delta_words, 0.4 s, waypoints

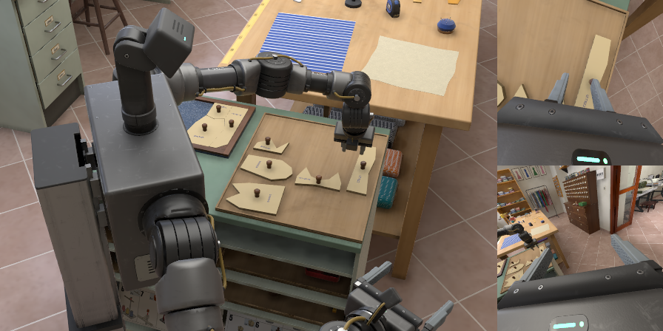R 277 840 671, 70 14 70, 71 -1 -71, 110. L 315 1196 1488, 11 90 41, 96 0 -27, 42. Base. Camera 2087, 0 65 76, 100 0 0

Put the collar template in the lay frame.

R left 1 up 1 away 1 tipaway 0 L right 36 down 5 near 21 tipnear 1 ccw 6 tipright 1 B500500500
